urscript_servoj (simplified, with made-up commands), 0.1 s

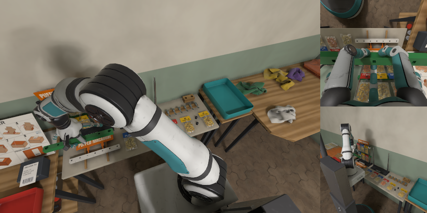R joints -49 36 91 0 52 14, 444 445 329, 0 -1 -100, 81 58 0, 91, tips 0 -29 146, 29 -7 146, 69 95 130, -8 12 150, -112 -36 129. Torso joints 788. Base. Camera 12 166 1007, 57 -21 -79, -33 -94 0
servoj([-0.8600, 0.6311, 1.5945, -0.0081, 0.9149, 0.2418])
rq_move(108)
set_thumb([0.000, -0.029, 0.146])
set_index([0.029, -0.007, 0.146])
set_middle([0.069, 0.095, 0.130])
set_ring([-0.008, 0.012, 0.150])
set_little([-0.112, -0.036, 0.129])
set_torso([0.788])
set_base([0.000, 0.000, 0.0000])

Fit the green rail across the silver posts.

servoj([-0.7813, 0.5869, 1.6317, -0.0194, 0.9121, 0.1621])
rq_move(132)
set_thumb([0.000, -0.026, 0.145])
set_index([0.023, -0.002, 0.144])
set_middle([0.069, 0.094, 0.130])
set_ring([0.000, 0.002, 0.144])
set_little([-0.112, -0.037, 0.129])
